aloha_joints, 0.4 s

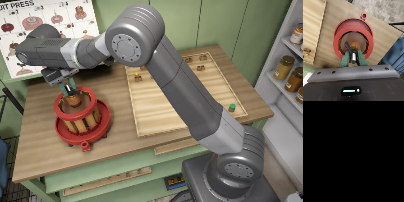R joints -54 48 52 0 80 26, 490 475 250, 0 0 -100, -46 89 0, 25. Torso joints 544. Base. Camera -163 300 833, 64 -14 -75, -27 -96 -5
[-0.937, 0.845, 0.903, 0.001, 1.391, 0.455, 0.23, 0.544, 0.000, 0.000, 0.000]

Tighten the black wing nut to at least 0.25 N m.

[-0.937, 0.845, 0.904, 0.001, 1.392, 0.477, 0.40, 0.544, 0.000, 0.000, 0.000]
